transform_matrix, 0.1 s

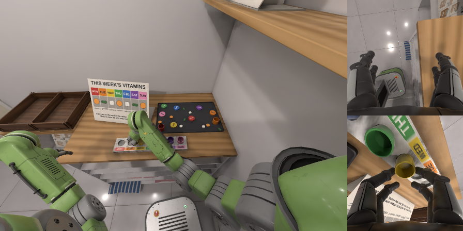R 504 135 63, 25 23 -94, -69 72 0, 36, tips 18 -25 147, 18 26 147, -18 21 145, -18 -21 145. L 383 504 113, 8 27 -96, 96 -29 0, 126, tips 18 74 147, 18 -74 147, -18 -74 147, -18 74 147. Base. Camera 109 -13 692, 64 -13 -76, -19 -98 0
right matrix: -0.681 -0.689 0.246 0.504 -0.648 0.724 0.235 0.135 -0.340 0.000 -0.940 0.063; gripper: 0.036; thumb: 0.018 -0.025 0.147; index: 0.018 0.026 0.147; middle: -0.018 0.021 0.145; ring: -0.018 -0.021 0.145
left matrix: 0.276 0.958 0.080 0.383 0.920 -0.287 0.266 0.504 0.278 0.000 -0.961 0.113; gripper: 0.126; thumb: 0.018 0.074 0.147; index: 0.018 -0.074 0.147; middle: -0.018 -0.074 0.147; ring: -0.018 0.074 0.147
base: 0.000 0.000 0.000

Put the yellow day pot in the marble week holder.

right matrix: -0.680 -0.690 0.248 0.503 -0.648 0.724 0.237 0.134 -0.343 0.000 -0.939 0.051; gripper: 0.021; thumb: 0.018 -0.019 0.145; index: 0.018 0.017 0.144; middle: -0.018 0.018 0.145; ring: -0.018 -0.018 0.145
left matrix: 0.275 0.958 0.081 0.383 0.920 -0.287 0.267 0.504 0.279 0.001 -0.960 0.113
